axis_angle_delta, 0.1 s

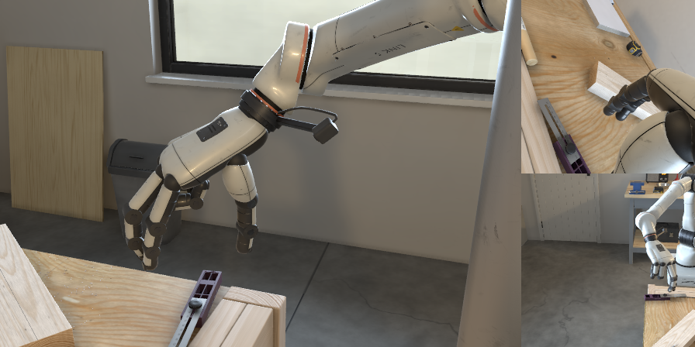R 240 512 103, 4 12 -99, -63 78 7, 115, tips 22 0 177, 33 134 180, 9 139 178, -14 57 94, -30 56 85. Camera -387 205 475, 88 30 -36, 32 -95 0

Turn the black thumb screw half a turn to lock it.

position: -0.4 0.3 0.2; rotation: -0.87 0.20 0.46 4.3; gripper: 10.2; thumb: 0.0 1.0 0.0; index: 0.1 -0.2 -0.2; middle: 0.0 -1.2 0.0; ring: 0.0 0.0 0.0; little: 0.0 -0.1 0.0
